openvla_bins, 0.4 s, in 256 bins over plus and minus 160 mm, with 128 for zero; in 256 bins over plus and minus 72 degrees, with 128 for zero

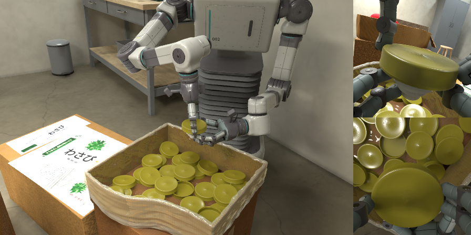R 58 16 945, 13 89 45, 4 -45 89, 73, tips 0 -51 145, 12 39 146, -12 39 146. L 66 52 958, -96 11 -24, -26 -61 75, 37, tips 0 32 144, 12 -27 146, -12 -18 146. Camera 1122, 1 -89 -46

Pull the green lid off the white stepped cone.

128 128 128 128 128 128 118 128 128 128 128 128 128 128 128 128 125 126 132 127 129 128 44 128 128 128 128 128 128 128 128 128
